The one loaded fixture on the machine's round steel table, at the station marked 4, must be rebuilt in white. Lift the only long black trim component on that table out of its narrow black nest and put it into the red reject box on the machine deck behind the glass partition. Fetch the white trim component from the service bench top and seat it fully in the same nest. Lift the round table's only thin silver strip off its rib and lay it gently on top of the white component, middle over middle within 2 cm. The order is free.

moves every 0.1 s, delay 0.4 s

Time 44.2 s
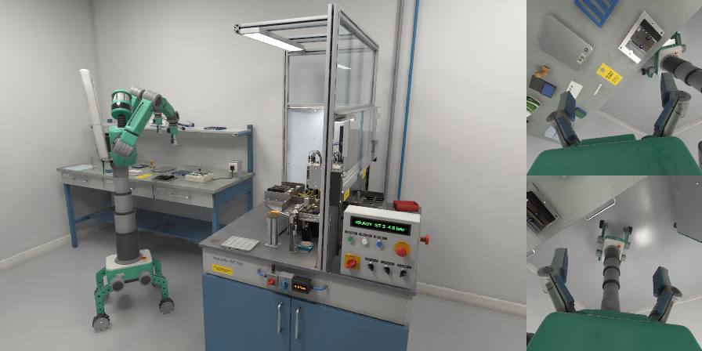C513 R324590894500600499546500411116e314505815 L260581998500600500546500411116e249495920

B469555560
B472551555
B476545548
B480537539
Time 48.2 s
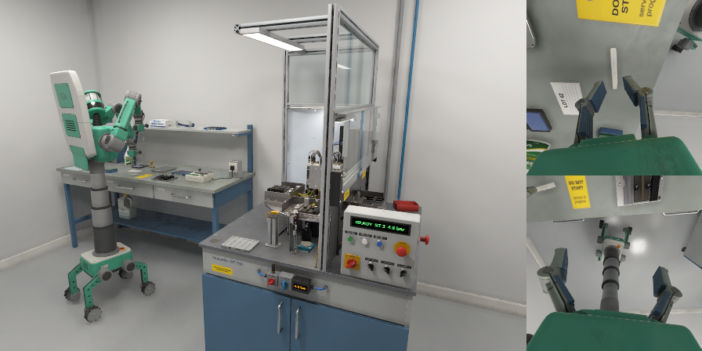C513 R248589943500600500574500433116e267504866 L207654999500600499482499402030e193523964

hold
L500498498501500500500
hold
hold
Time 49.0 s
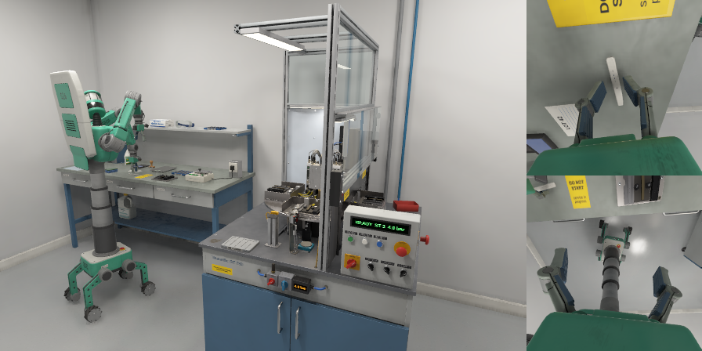C513 R247589943500600500574500433116e267504866 L207667999500600500469500405030e195534972

hold
hold
hold
hold
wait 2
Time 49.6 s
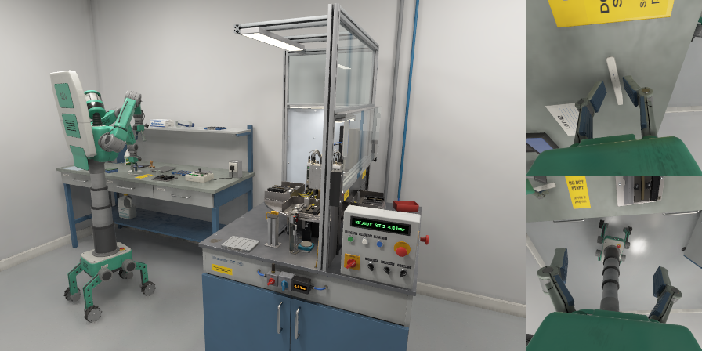C513 R247589943500600500574500433116e267504865 L207666999500600500469500405030e194533971

L500505498
L500512498
L499515497
L499512498
L500509499500500499500
L500506499
hold
L500500498
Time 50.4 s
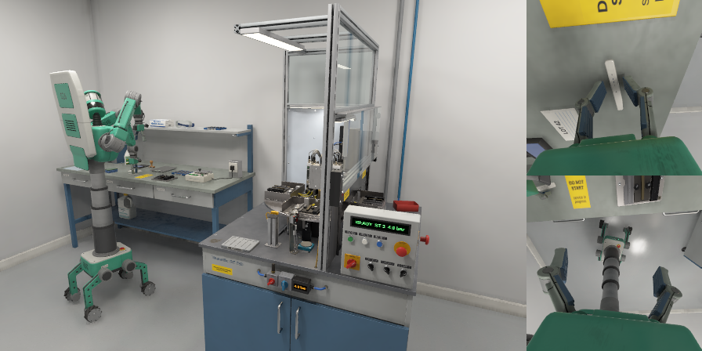C513 R247589943500600500574500433116e267504866 L207671999500600500469500405030e195538974

hold
hold
hold
hold
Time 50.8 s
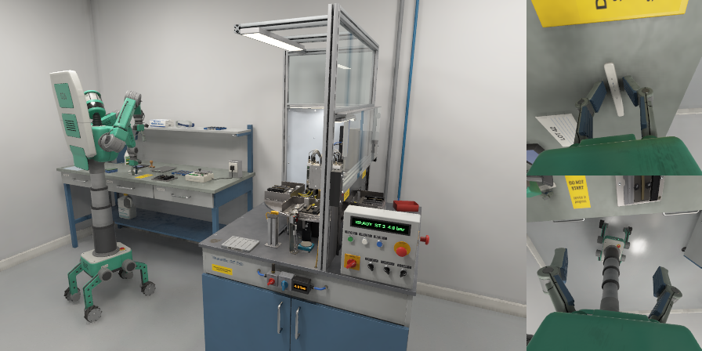C513 R247589943500600500574500433116e267504866 L207673999500600500469500405030e195539975

hold
L500499498
L500498498
L500497498
L500497498500501500490
L500497498500501500479
R500498498 L500498499500500500500
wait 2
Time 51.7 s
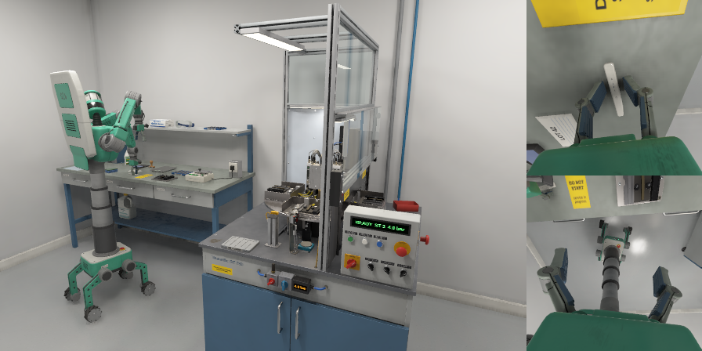C513 R247589943500600500574500433116e267504866 L207673999500600500469500405030e195539975

hold
L500499498500500500494
hold
hold
R508499496500501500500 L499491499
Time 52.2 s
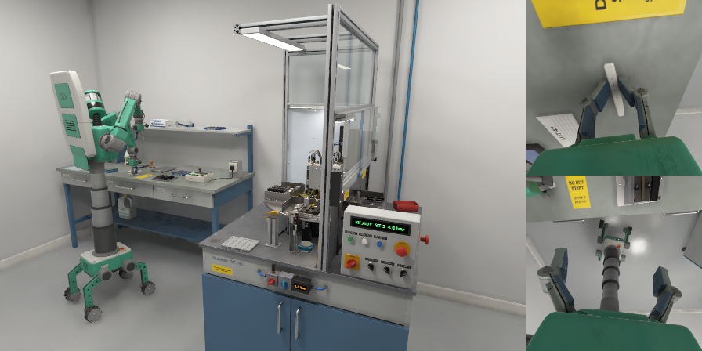C513 R247589943500600500574500433116e267504866 L207673999500600500469500405014e194539975

R517500494500503500500 L499482499501499501500
R527501491500504500500 L501471499501494500500
R535501488500505500500 L501465498500488500500e502478482
R543501486501506500500 L500460498500484500500
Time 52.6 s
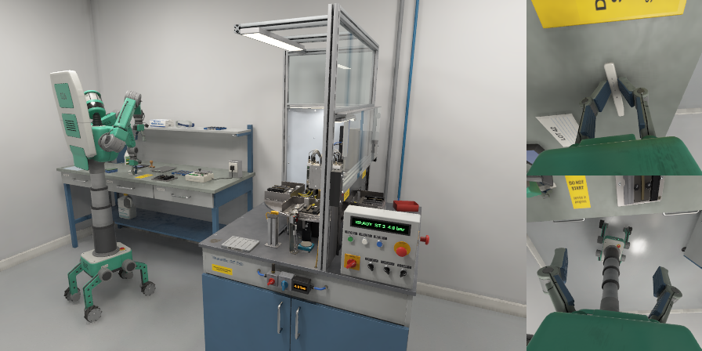C513 R247589943500600500574500433116e267504866 L207673999501600500469500405014e194539975

R548502485501507500500 L501459498500482500500
R550503485500507500500 L503458498500481501500
R550503486500508500500e526505490 L506458498499481501500
R551503485500508499500e526506490 L510459498499481500500
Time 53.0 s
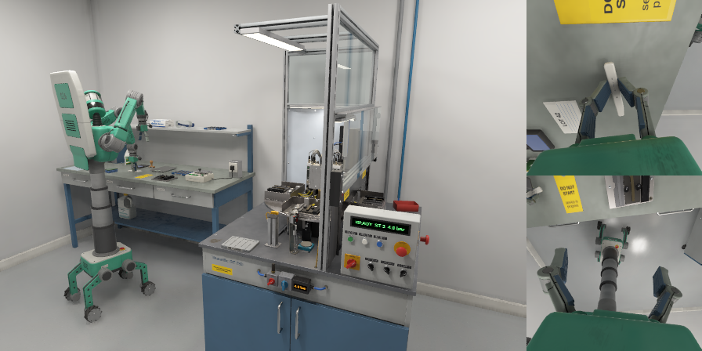C513 R260590940500600499570500428116e275503861 L207661999501600500480500402014e194528967

R551502485500508499500 L514461498500481500500
R550502485500507500500 L518463497500481500500
R549502486500507500500 L522464497500481500500e508492477
R546503486500507499500 L523465497500482500500e501491484
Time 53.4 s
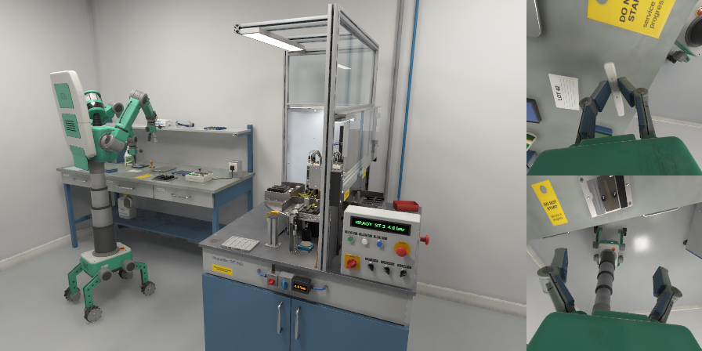C513 R280592934499600500562501421116e285504854 L209645999500600500507500400014e195518955

R540502488500506499500 L522468497500482500500e498492489
R530501491500505499500 L518472498500485500500e497494493
R522500493500504499500 L514478498500488500500e497496497
R511499496 L507487499500493500500
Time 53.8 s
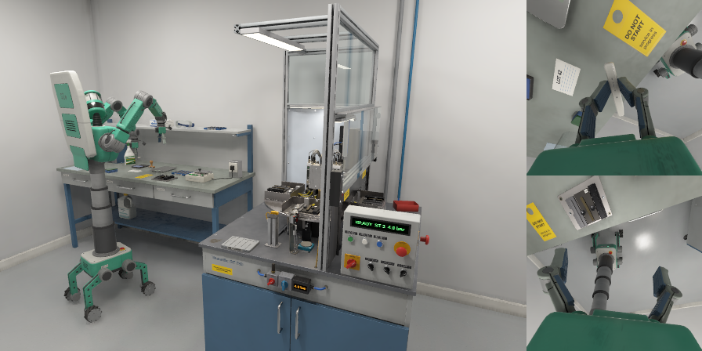C513 R301593928499600500553501415116e294506849 L217630999500600500534500406014e198513945

R503498498
hold
R498498500500500500500
hold
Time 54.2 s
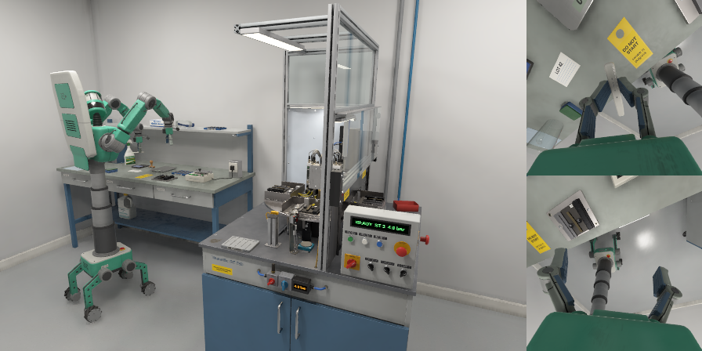C513 R314594925500600500547500412116e298507847 L224619999500600500552501415014e196511941

hold
R498498499
L498499499
R498497499
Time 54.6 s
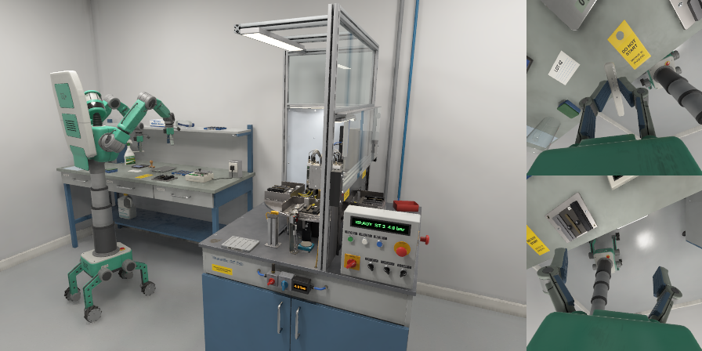C513 R314594925500600500547500412116e298507847 L224619999500600500552500415014e196511941

hold
L499499500
hold
B501498499
B503492495
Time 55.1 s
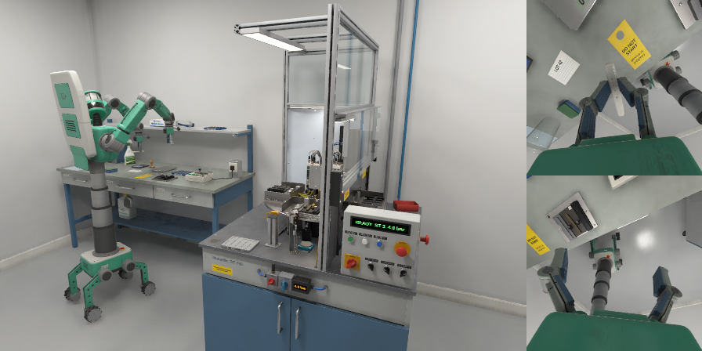C513 R314594925500600500547500412116e297507847 L224619999500600500552500415014e196510942

B507484490
L503498497500500500500 B510474485
L506497495 B514465479
B517457474
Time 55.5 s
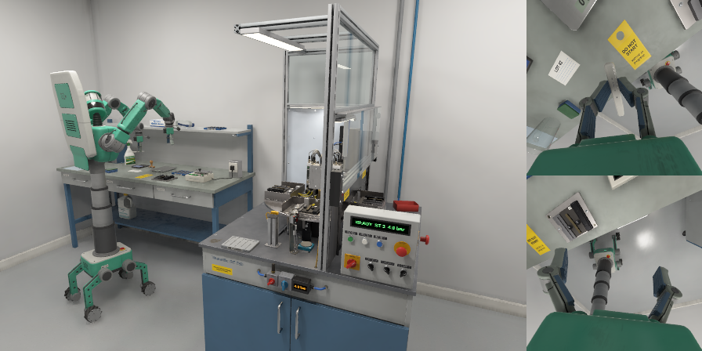C513 R314594924500600500547500412116e298507846 L225620999500600500552500415014e198511941

B519450470
B521444467
B523440464
B525437461
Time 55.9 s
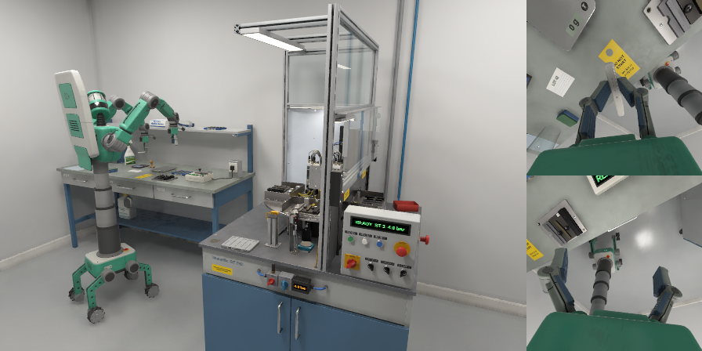C513 R331594913500600500542500409116e312507834 L247620995501600500547499412014e216511935

B525434459
B525432458
B525432458
B525433459
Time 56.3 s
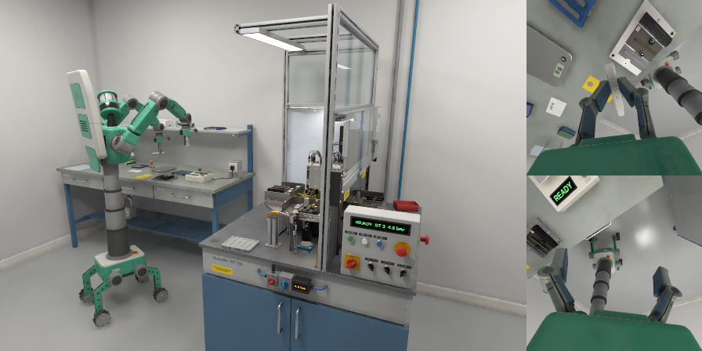C513 R361594887500600500532500405116e333507812 L285619978500600500538500407014e248511922

B524436461
B523440463
B521445466
B519452470
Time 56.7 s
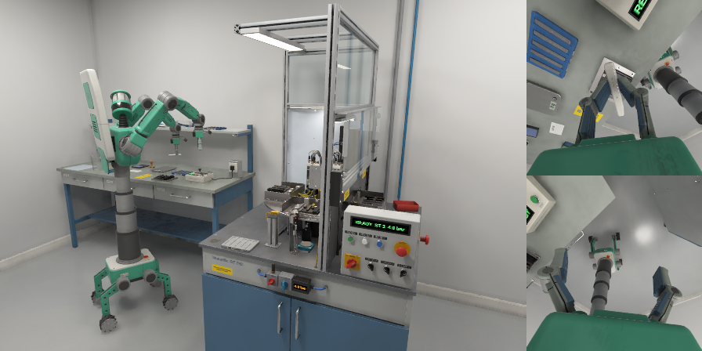C513 R391594855500600500520500402116e353507785 L327619954500600500526500404014e283511904

B516459475
B514466479
B510474484
B507484490
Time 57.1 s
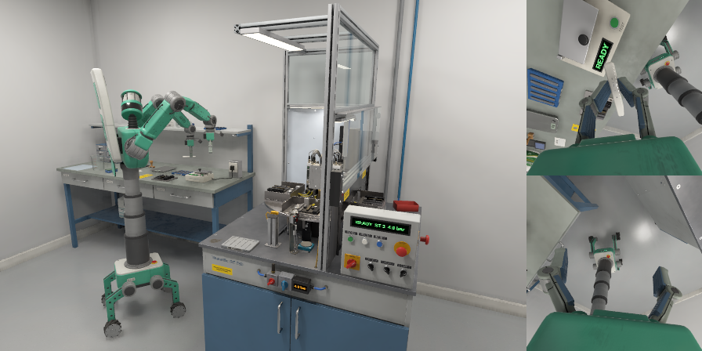C513 R413594825500600501511501401116e368507760 L359619931500600500517500401014e310511886

B503493495
B506497496
B514495493
B526491487
